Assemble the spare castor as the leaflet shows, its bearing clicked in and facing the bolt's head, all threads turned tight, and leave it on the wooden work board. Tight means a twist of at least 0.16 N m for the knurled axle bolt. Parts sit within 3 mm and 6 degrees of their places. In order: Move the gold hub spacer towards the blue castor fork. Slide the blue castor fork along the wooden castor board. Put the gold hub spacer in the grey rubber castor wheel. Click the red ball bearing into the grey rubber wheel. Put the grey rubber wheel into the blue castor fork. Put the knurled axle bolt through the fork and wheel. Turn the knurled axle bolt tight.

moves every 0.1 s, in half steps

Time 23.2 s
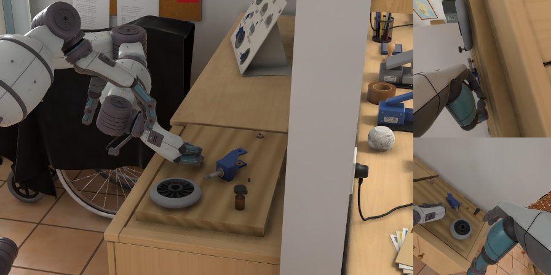C527 R452662601501600500599499488119t521486652i530630654m506630655e367657518 L498714660576544548446501584000t524456633i528431636m509444578e442677771

Lt500498500i500502499m500501502
Lt500498499m500501504
L500504500m500501504
Lm500500504
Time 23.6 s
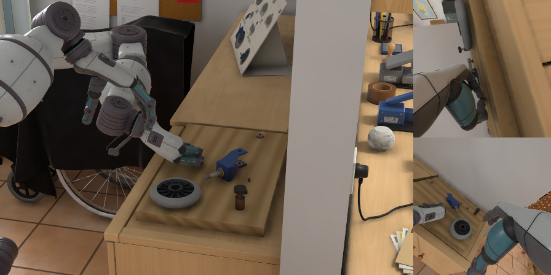C527 R452662601501600500599499488119t521486652i530630654m506630655e367657518 L498715660576544548447501584000t524456633i527431636m509445582e442677770

L500506500m500500503
L500500500
hold
hold
hold
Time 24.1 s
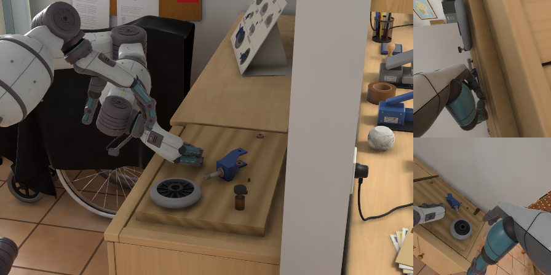C527 R452662601501600500599499488119t521486652i530630654m506630655e367657518 L498715660576544548447501584000t524457633i527431636m509445585e442677771

hold
hold
Lt500499499i500501499
Lt500499500i500501500
Lt500501500i500499500
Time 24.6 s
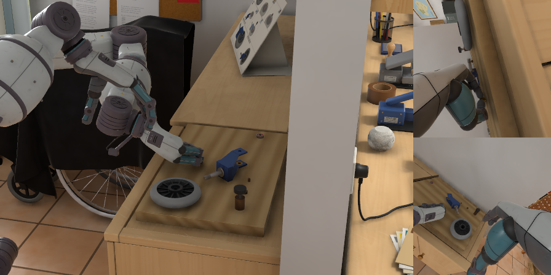C527 R452662601501600500599499488119t521486652i530630654m506630655e367657518 L498715660576544548447501584000t524457633i527431636m509445585e442677771

hold
Lt500502500i500498500
Lt500502500i500498500
Lt500505500i499493500m500500504
